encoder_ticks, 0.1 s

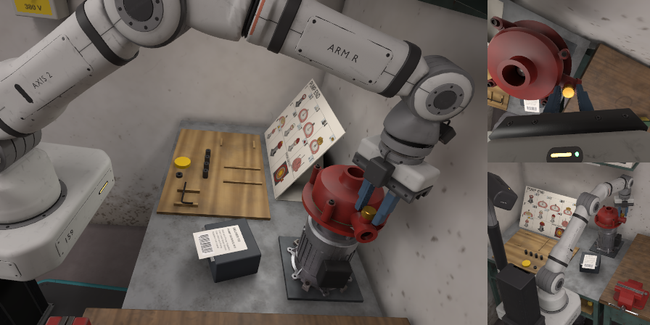R joints 4 46 59 0 76 -38, 740 -43 295, 0 1 -100, 56 -83 -1, 29. Torso joints 476. Base. Camera 507 -429 637, 1 82 -58, 99 7 11
2090,2572,2714,2053,2908,1616,29,476,0,0,2048

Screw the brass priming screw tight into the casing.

2090,2575,2710,2050,2912,1292,29,476,0,0,2048
